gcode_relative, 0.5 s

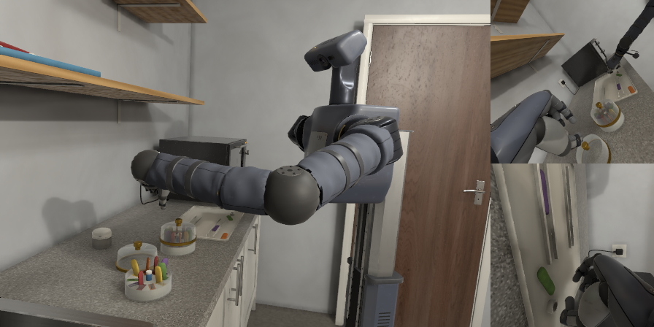R 298 -559 46, 9 -67 -74, 100 8 4, 15, tips 17 26 106, 17 68 108, 6 44 74, -10 40 66, -21 39 60. L 555 34 238, 0 -49 -87, 0 87 -49, 9, tips 15 -30 125, 15 -63 126, 7 -44 74, -10 -40 66, -22 -39 60. Base. Camera 491 898 463, -17 -98 -13, -98 17 5

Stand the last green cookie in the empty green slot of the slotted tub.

T1 G91 G1 X-1.3 Y1.2 Z-31.2 A0.4 B-0.3 C0.5 S15.5
T2 G91 G1 X0.0 Y0.0 Z0.0 A0.0 B0.0 C0.0 S9.3
